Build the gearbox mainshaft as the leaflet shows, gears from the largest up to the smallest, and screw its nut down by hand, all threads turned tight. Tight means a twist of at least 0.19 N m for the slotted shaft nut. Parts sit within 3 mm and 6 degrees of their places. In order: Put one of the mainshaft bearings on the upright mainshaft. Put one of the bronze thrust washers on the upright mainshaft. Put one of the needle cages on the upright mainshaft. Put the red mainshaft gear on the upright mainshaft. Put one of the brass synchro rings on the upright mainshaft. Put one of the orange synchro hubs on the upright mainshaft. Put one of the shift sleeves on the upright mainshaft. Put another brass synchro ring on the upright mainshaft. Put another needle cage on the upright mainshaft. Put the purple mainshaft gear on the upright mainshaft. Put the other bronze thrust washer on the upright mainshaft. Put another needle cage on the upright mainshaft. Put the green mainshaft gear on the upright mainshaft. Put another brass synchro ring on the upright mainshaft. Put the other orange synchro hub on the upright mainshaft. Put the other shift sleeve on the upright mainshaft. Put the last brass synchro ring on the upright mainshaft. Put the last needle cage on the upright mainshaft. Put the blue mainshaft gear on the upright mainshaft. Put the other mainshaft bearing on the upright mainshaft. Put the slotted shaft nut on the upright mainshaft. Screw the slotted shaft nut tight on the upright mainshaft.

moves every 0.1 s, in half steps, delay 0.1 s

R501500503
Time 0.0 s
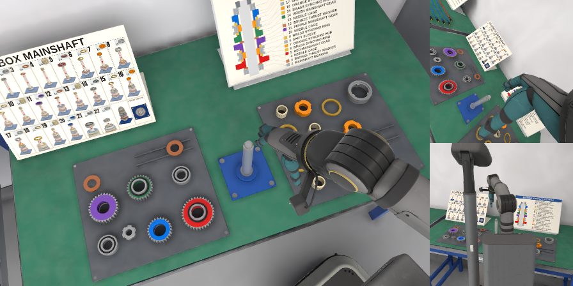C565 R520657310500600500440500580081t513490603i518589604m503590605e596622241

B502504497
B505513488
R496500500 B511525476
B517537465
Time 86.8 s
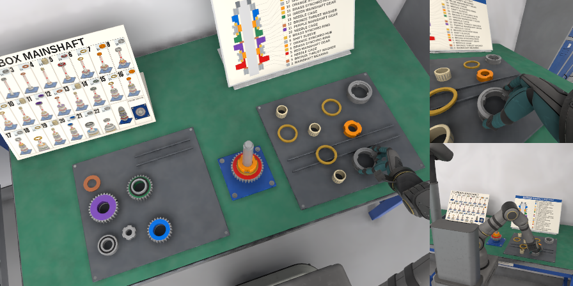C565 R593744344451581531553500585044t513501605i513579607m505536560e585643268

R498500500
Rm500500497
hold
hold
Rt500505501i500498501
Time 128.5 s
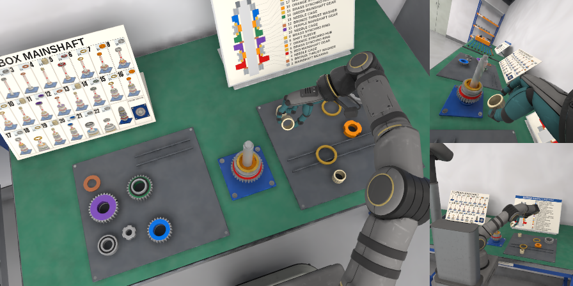C565 R534710357472591468405477520017t513518605i513558605m505537553e569657293

R477468485464518508500t502509498
R475468485464518506500
R475466483464518506500
R475466483464518506500
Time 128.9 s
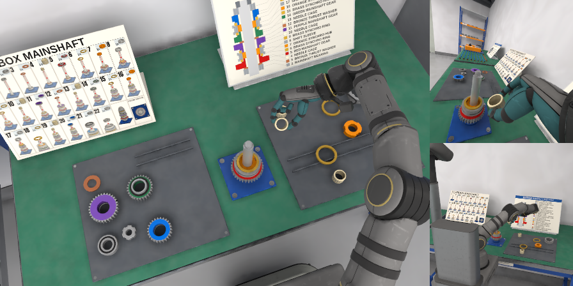C565 R529703354463580452409480536017t514518605i513558605m505537553e569656293

R475466481464518508500
R473468481464520508500
R467470476464520508500
R463472474464518508500
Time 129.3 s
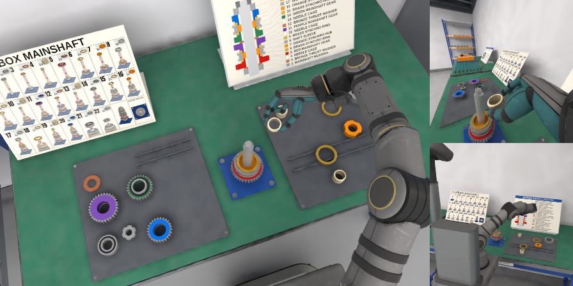C565 R524697350454566440415486551017t514518605i513558605m505537553e568653291

R458478468464518508500
R454486466466518506500
R450494461472514505500
R452502464480510503500
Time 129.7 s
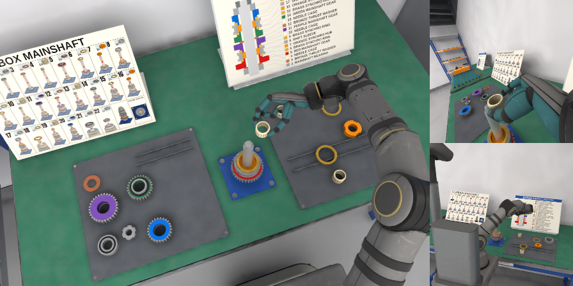C565 R518693345445551434421493561017t514518605i513558605m505537553e568647287

R467504476488506503500
hold
hold
hold
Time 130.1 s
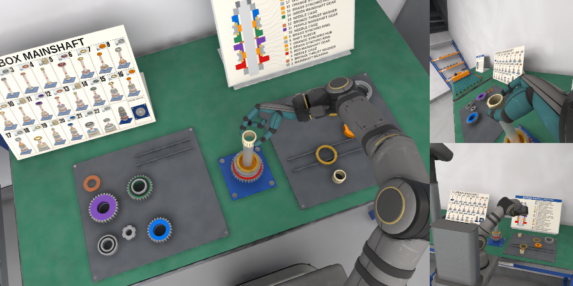C565 R510692339439541432425500566017t514518605i513558605m505537553e567644284

R502512500
R502526500t500509498
R502538500
R500540500
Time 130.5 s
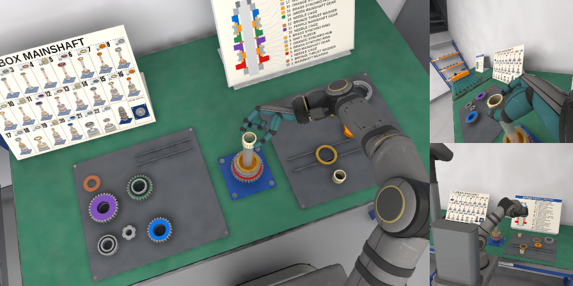C565 R510695339439541432425500567017t514518604i513558605m505537553e567645285

R500544500
R500552500
R502570500
R502586500
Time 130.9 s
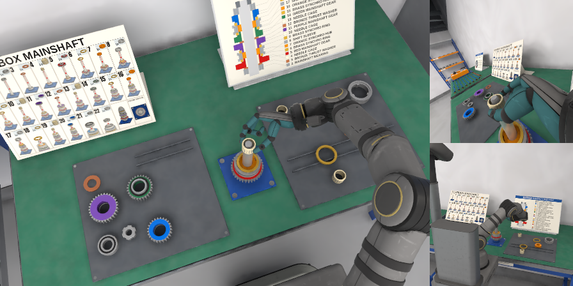C565 R510704339439541432425499566017t513518604i513558605m505537553e568648287

R502592502
R500586502
R500568500
R502548500
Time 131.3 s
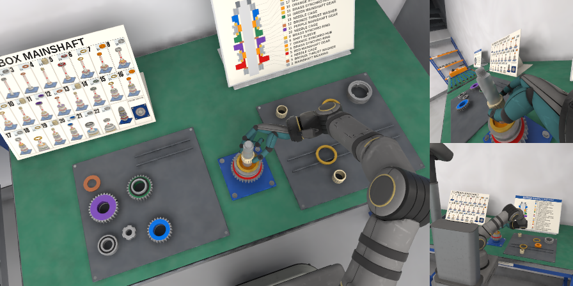C565 R510720340439541432425499566017t514518604i513559605m505537553e570657293

R502526500
hold
hold
hold
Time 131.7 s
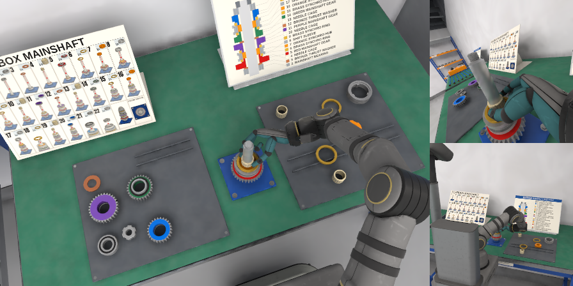C565 R510725339439541432425499566017t514519604i513559605m505537553e570660294

Rt500506499i501493499
Rt500502500i500498500
Rt500499500i500501500
R500500500t500499500i500501500
Rt500498500i500502500
